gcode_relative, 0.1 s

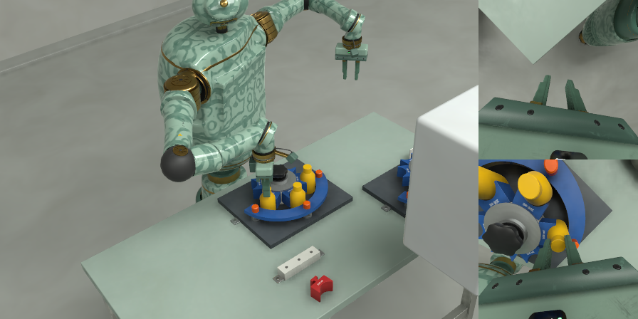R 322 -239 91, 0 0 -100, 42 -91 1, 25. L 336 404 150, 0 -1 -100, -97 -24 0, 30. Base. Camera 1029 -1441 1244, -44 67 -59, 86 50 -8

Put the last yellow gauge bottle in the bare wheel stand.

T1 G91 G1 X-0.3 Y0.2 Z-0.4 A0.0 B0.0 C0.0 S35.2
